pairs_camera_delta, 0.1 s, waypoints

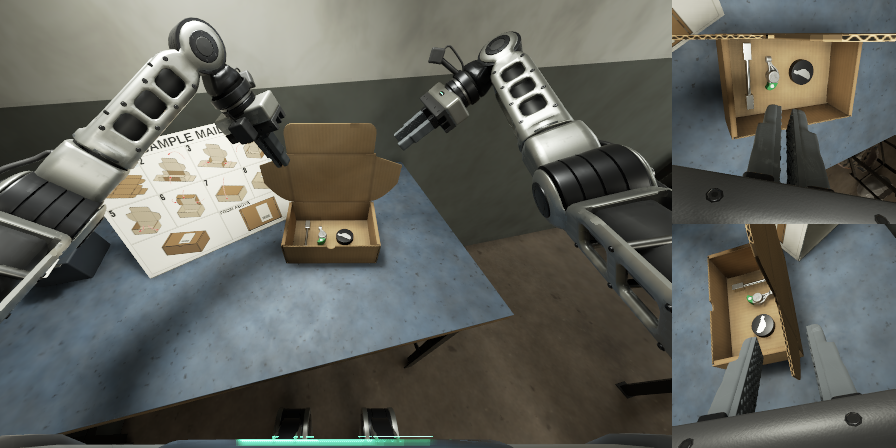R 152 -193 510, -71 51 50, -1 -71 71, 36. L -117 -136 475, 39 55 74, 90 -8 -42, 7. Base. Head 0 49. Camera 518, 0 -66 -75

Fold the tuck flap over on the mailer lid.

R: position x=+1 y=+0 z=+0 rotation rx=-0.2 ry=+0.6 rz=+0.3 | L: position x=-17 y=-22 z=-5 rotation rx=+0.8 ry=+4.2 rz=-0.8 grip=+1 | base forward=+0 left=+0 turn_left=+0.0 | head pan=+0.1 tilt=+0.0
